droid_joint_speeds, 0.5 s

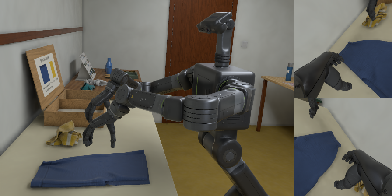R joints 60 37 -50 106 50 -84 32, 518 -139 1001, 0 -1 -100, 94 35 -1, 75, tips 15 2 124, 21 92 125, 4 92 125, -13 93 122, -28 94 107. L joints 94 47 -95 105 67 -58 43, 521 146 1002, 0 0 -100, -92 39 0, 76, tips 15 -2 125, 22 -92 126, 4 -92 125, -12 -92 122, -28 -94 107. Torso joints 325. Base. Camera 566 1210 1447, -19 -95 -24, -98 18 5

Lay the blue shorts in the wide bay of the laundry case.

[-0.11, -0.26, -0.15, -0.39, -0.25, 0.29, -0.07, 0.22, 0.000, 0.000, 0.000, 0.000, 0.000, 0.000, 0.000, 0.000, 0.000, 0.000, 0.000, 0.000, 0.000, 0.000, 0.000, -0.26, -0.30, -0.04, -0.42, -0.14, 0.24, -0.10, 0.21, 0.000, 0.000, 0.000, 0.000, 0.000, 0.000, 0.000, 0.000, 0.000, 0.000, 0.000, 0.000, 0.000, 0.000, 0.000, -0.001, 0.000, 0.000, 0.000]
